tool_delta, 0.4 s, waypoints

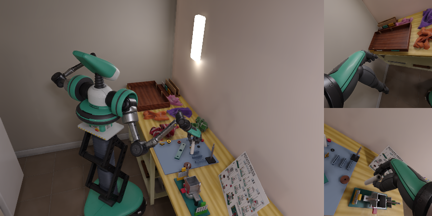R 237 909 1095, 0 100 0, 99 0 13, 13, tips 14 33 125, 24 61 126, 6 61 125, -10 43 56, -22 42 51. L -469 794 1834, 0 100 0, -50 0 -87, 96, tips 15 12 123, 21 -106 124, 4 -106 125, -13 -107 122, -28 -104 102. Base. Camera 2044, 2 52 86, 100 -4 0

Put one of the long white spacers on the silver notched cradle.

R406458490501500506487t501512497i499494498m500495498r500500500l500500500 L500500500 B500500500
